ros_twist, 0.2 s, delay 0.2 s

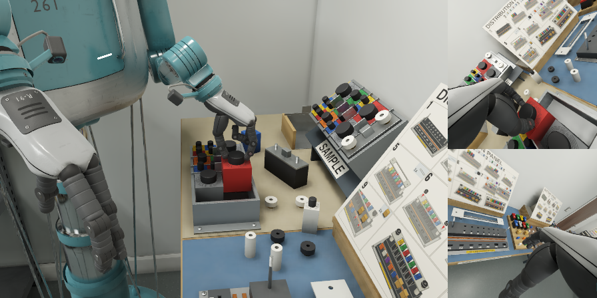R 507 -254 272, 0 0 -100, 100 0 0, 96, tips 15 -12 123, 21 106 124, 4 106 125. L 368 178 125, 0 -1 -100, -85 -52 0, 17, tips 15 -26 124, 16 -70 125, 6 -45 63. Base. Camera 814 -390 512, -57 68 -46, 77 64 -1

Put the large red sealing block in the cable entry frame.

right_twist: {linear: {x: 0.000, y: 0.000, z: 0.000}, angular: {x: 0.00, y: 0.00, z: 0.00}}
right_gripper: {position: 0.096}
right_thumb: {thumb_x: 0.000, thumb_y: 0.000, thumb_z: 0.000}
right_index: {index_x: 0.000, index_y: 0.000, index_z: 0.000}
right_middle: {middle_x: 0.000, middle_y: 0.000, middle_z: 0.000}
left_twist: {linear: {x: -0.002, y: 0.004, z: -0.072}, angular: {x: 0.02, y: 0.01, z: 0.00}}
left_gripper: {position: 0.002}
left_thumb: {thumb_x: 0.000, thumb_y: 0.000, thumb_z: 0.000}
left_index: {index_x: 0.000, index_y: 0.000, index_z: 0.000}
left_middle: {middle_x: 0.000, middle_y: 0.000, middle_z: 0.000}
cmd_vel: {linear: {x: 0.000, y: 0.000}, angular: {z: 0.00}}
